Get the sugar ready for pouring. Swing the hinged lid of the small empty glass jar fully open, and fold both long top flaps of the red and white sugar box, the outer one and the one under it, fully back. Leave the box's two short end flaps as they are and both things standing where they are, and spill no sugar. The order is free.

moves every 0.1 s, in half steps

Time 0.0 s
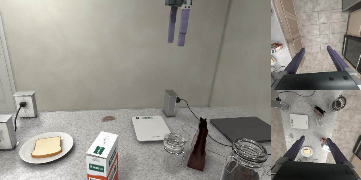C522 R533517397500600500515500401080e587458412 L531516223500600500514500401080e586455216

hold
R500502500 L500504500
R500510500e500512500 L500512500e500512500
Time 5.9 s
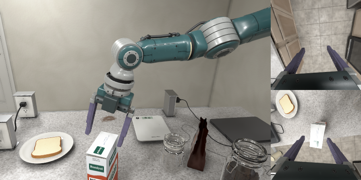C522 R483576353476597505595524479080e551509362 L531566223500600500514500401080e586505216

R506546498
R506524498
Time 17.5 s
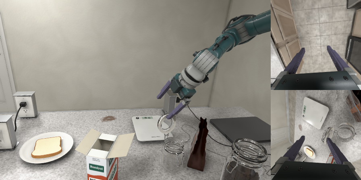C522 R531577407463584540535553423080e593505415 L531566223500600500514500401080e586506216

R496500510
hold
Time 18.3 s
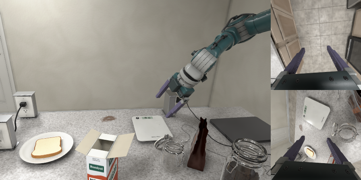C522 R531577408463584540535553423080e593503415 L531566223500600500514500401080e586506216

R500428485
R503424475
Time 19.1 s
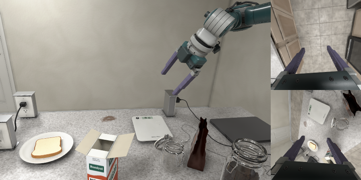C522 R532550398462583540535553423080e590495417 L531566223500600500514500401080e586506216

hold
hold
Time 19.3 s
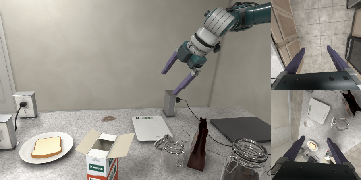C522 R532550398463583540535553423080e590495416 L531566223500600500514500401080e586506216

hold
hold
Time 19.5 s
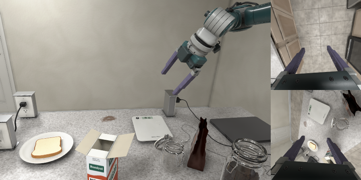C522 R532550398463583540535553423080e590495416 L531566223500600500514500401080e586506216

hold
hold
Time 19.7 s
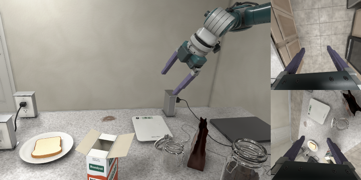C522 R532550398463583540535553423080e590495416 L531566223500600500514500401080e586506216

hold
hold
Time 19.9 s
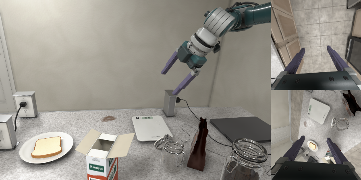C522 R532550398463583540535553423080e590495416 L531566223500600500514500401080e586506216

hold
hold
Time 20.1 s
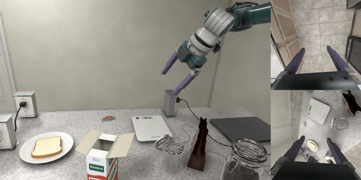C522 R532550398463583540535553423080e590495416 L531566223500600500514500401080e586506216

hold
hold
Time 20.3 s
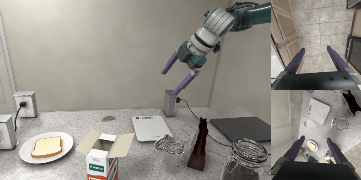C522 R532550398463583540535553423080e590495416 L531566223500600500514500401080e586506216

hold
hold
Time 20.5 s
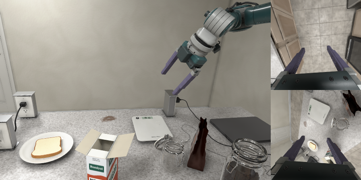C522 R532550398463583540535553423080e590495416 L531566223500600500514500401080e586506216

done
